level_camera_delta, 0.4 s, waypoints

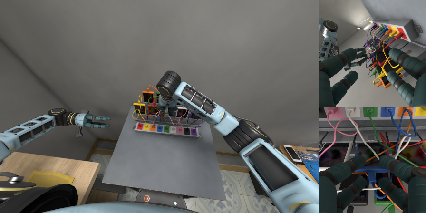R 42 431 381, 5 94 34, -99 0 13, 18, tips 18 -17 131, 19 17 131, -19 15 131, -19 -17 131. L -284 473 310, 98 21 -1, -16 78 60, 42, tips 19 29 131, 19 -29 131, -19 -30 131, -19 29 131. Base. Camera 623, 0 75 67, 100 0 0

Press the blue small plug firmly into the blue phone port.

R500502507500499501499t501501500i500500500m500508502r500499500 L500500500500500500501t500500500i500500500m500500500r500500500
